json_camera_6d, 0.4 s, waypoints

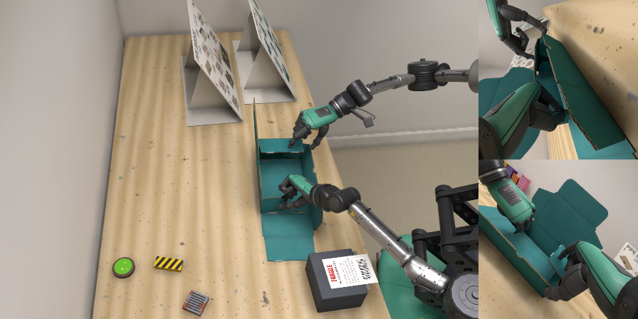R 188 -43 1300, -38 72 58, -86 -3 -52, 46, tips 16 5 125, 15 88 125, 6 43 75, -10 40 66, -21 39 60. L 117 120 1209, -68 51 52, 9 77 -63, 0, tips 16 -38 124, 17 -50 125, 6 -45 62, -10 -43 56, -22 -41 51. Base. Camera 1001, 2 -68 -73
{"right": {"position": [0.188, -0.043, 1.300], "rotation": [0.352, 0.695, -0.627, -0.857, -0.031, -0.515], "gripper": 0.046, "thumb": [0.016, 0.005, 0.125], "index": [0.015, 0.088, 0.125], "middle": [0.006, 0.043, 0.075], "ring": [-0.010, 0.040, 0.066], "little": [-0.021, 0.039, 0.060]}, "left": {"position": [0.117, 0.120, 1.209], "rotation": [0.724, 0.387, 0.570, 0.087, 0.769, -0.633], "gripper": 0.000, "thumb": [0.016, -0.038, 0.124], "index": [0.017, -0.050, 0.125], "middle": [0.006, -0.045, 0.062], "ring": [-0.010, -0.043, 0.056], "little": [-0.022, -0.041, 0.051]}, "base": [0.000, 0.000, 0.000]}

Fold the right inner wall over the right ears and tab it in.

{"right": {"position": [0.184, -0.041, 1.301], "rotation": [0.401, 0.679, -0.615, -0.813, -0.045, -0.580], "gripper": 0.040, "thumb": [0.015, 0.002, 0.125], "index": [0.015, 0.070, 0.126], "middle": [0.006, 0.043, 0.075], "ring": [-0.010, 0.040, 0.065], "little": [-0.021, 0.039, 0.060]}, "left": {"position": [0.117, 0.124, 1.211], "rotation": [0.731, 0.386, 0.563, 0.083, 0.768, -0.635], "gripper": 0.000, "thumb": [0.021, -0.056, 0.117], "index": [0.021, -0.030, 0.116], "middle": [0.006, -0.045, 0.062], "ring": [-0.010, -0.043, 0.055], "little": [-0.021, -0.041, 0.051]}, "base": [0.000, 0.000, 0.000]}
